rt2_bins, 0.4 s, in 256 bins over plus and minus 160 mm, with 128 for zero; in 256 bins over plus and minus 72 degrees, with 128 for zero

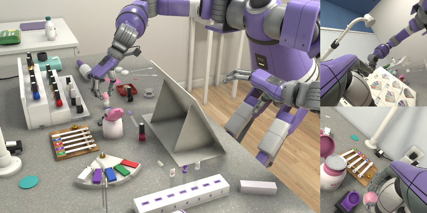R 616 -234 105, 0 0 -100, 100 -4 0, 19, tips 14 30 124, 24 64 125, 7 65 125, -10 43 55. L 385 192 209, 5 -68 -73, -22 70 -68, 96, tips 15 12 123, 21 -106 124, 4 -106 125, -13 -107 122. Base. Camera 1066 690 613, -53 -70 -48, -80 60 1

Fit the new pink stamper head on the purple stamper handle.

0 128 130 127 128 128 128 243 128 128 128 128 128 128 128 128 128 128 128 128 128 128 128 128 128 128 0 128 128 128 128 128 128 128 128 128 128 128 128 128 128 128
